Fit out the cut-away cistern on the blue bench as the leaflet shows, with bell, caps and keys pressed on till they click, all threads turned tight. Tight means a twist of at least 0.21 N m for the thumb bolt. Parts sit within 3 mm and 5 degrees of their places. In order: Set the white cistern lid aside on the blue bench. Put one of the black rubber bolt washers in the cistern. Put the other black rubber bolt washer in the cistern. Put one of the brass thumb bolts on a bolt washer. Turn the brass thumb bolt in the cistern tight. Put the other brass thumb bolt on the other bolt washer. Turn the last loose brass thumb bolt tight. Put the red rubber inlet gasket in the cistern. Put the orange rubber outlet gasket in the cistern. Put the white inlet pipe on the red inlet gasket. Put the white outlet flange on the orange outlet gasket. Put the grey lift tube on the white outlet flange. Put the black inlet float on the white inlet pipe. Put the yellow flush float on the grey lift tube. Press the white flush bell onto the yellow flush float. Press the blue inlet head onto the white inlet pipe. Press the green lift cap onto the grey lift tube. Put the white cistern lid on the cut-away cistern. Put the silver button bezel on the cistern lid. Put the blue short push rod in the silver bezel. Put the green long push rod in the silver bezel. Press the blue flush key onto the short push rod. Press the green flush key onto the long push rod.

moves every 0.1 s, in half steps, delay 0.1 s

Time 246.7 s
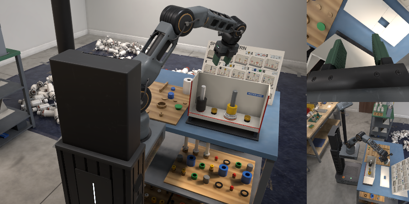C528 R586612565489595528593500536053e525549498

R446556572485502494500
R443562565485502494500
R441566560485502494500
R440566562485500495500
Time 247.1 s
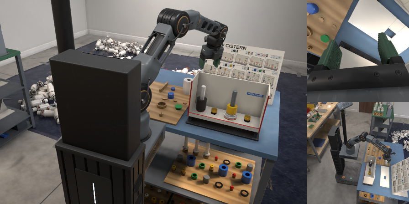C528 R575624579494598517594500535075e523554509

R441568560485500495500
R441566558485502494500
R441566558485502494500
R452560548487502496500
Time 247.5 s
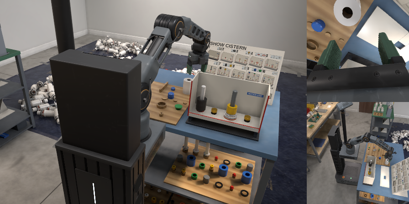C528 R562638592498600505594500534075e520561520

R471554529492500498500
R488538511
hold
hold
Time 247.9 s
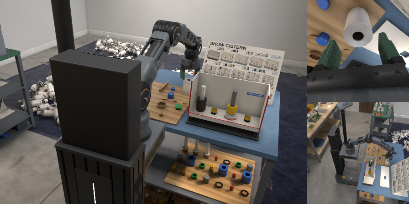C528 R557648597500600500594500534075e518568527

hold
R500500500
R502508501
R502522499
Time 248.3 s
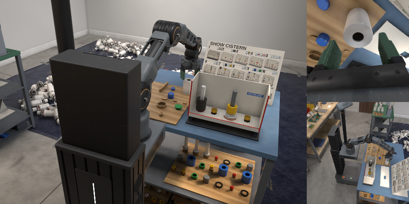C528 R557648597500600501594500534075e518568527

R504530499
R502534499
R500526500
R500514500
